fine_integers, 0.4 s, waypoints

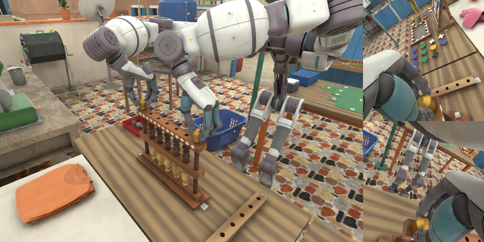R 789 -227 288, 0 0 -100, -93 38 0, 22, tips 21 36 153, 34 78 154, 9 77 154. L 817 70 289, 0 0 -100, 10 -100 0, 21, tips 22 -37 153, 34 -79 154, 9 -78 154. Base. Camera 1247 396 623, -65 -59 -49, -67 74 0
78913,-22678,28820,17470,-26053,-6,2159,2102,3561,15307,3409,7788,15407,891,7730,15376,81699,7006,28877,-31367,-1550,-62,2141,2161,-3675,15262,3436,-7942,15414,853,-7770,15364,0,0,0

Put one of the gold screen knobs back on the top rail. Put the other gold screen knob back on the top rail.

78939,-22700,28921,16208,-26868,-11,678,2395,6276,14371,3112,6387,14907,828,6447,14794,81722,7102,28835,-31400,-110,-59,699,2447,-6643,14207,3139,-6312,14870,797,-6336,14752,-21,-48,0
